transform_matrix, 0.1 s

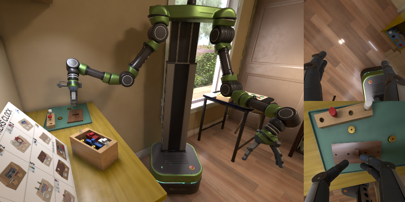R 301 -745 918, 3 -10 -99, -90 -43 2, 26, tips 0 -22 145, 12 21 146, -12 21 147. L 613 281 767, 22 -6 -97, -25 -97 0, 126, tips 0 75 145, 12 -74 147, -12 -74 147. Base. Camera 1159 -274 1258, -94 2 -34, 1 100 3
right matrix: 0.429 -0.903 0.026 0.301 -0.897 -0.430 -0.101 -0.745 0.102 0.020 -0.995 0.918; gripper: 0.026; thumb: 0.000 -0.022 0.145; index: 0.012 0.021 0.146; middle: -0.012 0.021 0.147
left matrix: 0.942 -0.249 0.224 0.613 -0.242 -0.969 -0.058 0.281 0.232 0.000 -0.973 0.767; gripper: 0.126; thumb: 0.000 0.075 0.145; index: 0.012 -0.074 0.147; middle: -0.012 -0.074 0.147
base: 0.000 0.000 0.000

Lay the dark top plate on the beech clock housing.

right matrix: 0.400 -0.916 -0.017 0.290 -0.916 -0.400 -0.017 -0.753 0.008 0.022 -1.000 0.899; middle: -0.012 0.021 0.146
left matrix: 0.942 -0.249 0.225 0.613 -0.242 -0.969 -0.058 0.281 0.232 0.001 -0.973 0.767
